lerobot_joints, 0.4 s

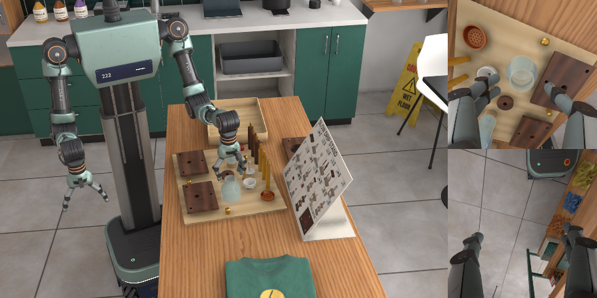R joints 10 8 104 9 -114 -88, 457 -275 116, 0 0 -100, 0 100 0, 126, tips 0 -75 146, 12 74 147, -12 74 147. L joints 25 4 85 4 -111 95, 542 266 130, 0 0 -100, 9 -100 0, 73, tips 0 45 145, 12 -45 147, -12 -45 147. Torso joints 809. Base. Camera 1926 -301 1230, -78 31 -55, 39 92 -4
{"right_j1.pos": 10.0, "right_j2.pos": 7.9, "right_j3.pos": 104.0, "right_j4.pos": 8.5, "right_j5.pos": -113.9, "right_j6.pos": -87.9, "right_grip.pos": 100, "right_thumb_x.pos": 0.0, "right_thumb_y.pos": -74.9, "right_thumb_z.pos": 145.6, "right_index_x.pos": 11.5, "right_index_y.pos": 73.6, "right_index_z.pos": 146.7, "right_middle_x.pos": -11.5, "right_middle_y.pos": 73.6, "right_middle_z.pos": 146.7, "left_j1.pos": 25.3, "left_j2.pos": 4.2, "left_j3.pos": 85.4, "left_j4.pos": 4.0, "left_j5.pos": -110.5, "left_j6.pos": 94.6, "left_grip.pos": 58, "left_thumb_x.pos": 0.0, "left_thumb_y.pos": 45.4, "left_thumb_z.pos": 145.4, "left_index_x.pos": 11.5, "left_index_y.pos": -44.5, "left_index_z.pos": 146.7, "left_middle_x.pos": -11.5, "left_middle_y.pos": -44.5, "left_middle_z.pos": 146.7, "t1.pos": 809.1, "forward.pos": 0.0, "left.pos": 0.0, "turn_left.pos": 0.0}

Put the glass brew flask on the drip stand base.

{"right_j1.pos": 10.0, "right_j2.pos": 7.9, "right_j3.pos": 104.0, "right_j4.pos": 8.5, "right_j5.pos": -113.9, "right_j6.pos": -87.9, "right_grip.pos": 100, "right_thumb_x.pos": 0.0, "right_thumb_y.pos": -74.9, "right_thumb_z.pos": 145.6, "right_index_x.pos": 11.5, "right_index_y.pos": 73.6, "right_index_z.pos": 146.8, "right_middle_x.pos": -11.5, "right_middle_y.pos": 73.6, "right_middle_z.pos": 146.8, "left_j1.pos": 24.8, "left_j2.pos": 4.2, "left_j3.pos": 83.8, "left_j4.pos": 4.0, "left_j5.pos": -108.4, "left_j6.pos": 94.5, "left_grip.pos": 50, "left_thumb_x.pos": 0.0, "left_thumb_y.pos": 37.4, "left_thumb_z.pos": 145.4, "left_index_x.pos": 11.5, "left_index_y.pos": -36.5, "left_index_z.pos": 146.7, "left_middle_x.pos": -11.5, "left_middle_y.pos": -36.5, "left_middle_z.pos": 146.7, "t1.pos": 809.1, "forward.pos": 0.1, "left.pos": -0.1, "turn_left.pos": 0.0}
